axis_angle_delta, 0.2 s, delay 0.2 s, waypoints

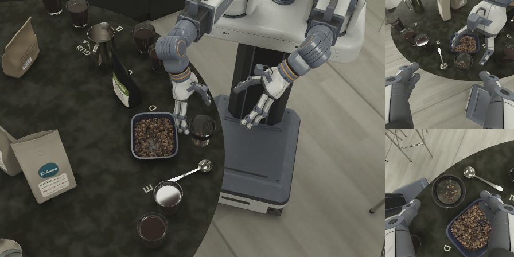R 537 -182 122, 13 35 -93, 94 -35 0, 115, tips 0 -66 145, 12 66 147, -12 65 147. L 553 -49 233, 31 -61 -73, -93 -35 -11, 116, tips 0 67 146, 12 -66 147, -12 -66 147. Camera 1418 -26 1297, -57 -11 -81, -24 97 4

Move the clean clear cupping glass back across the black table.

right position: 0.2 0.7 -1.1; rotation: -0.57 0.46 -0.68 0.3; gripper: 10.3; thumb: 0.0 0.7 0.0; index: 0.0 -0.5 0.0; middle: 0.0 -0.5 0.0
left position: 0.0 0.0 0.0; gripper: 11.7; thumb: 0.0 0.0 0.0; index: 0.0 -0.1 0.0; middle: 0.0 0.0 0.0
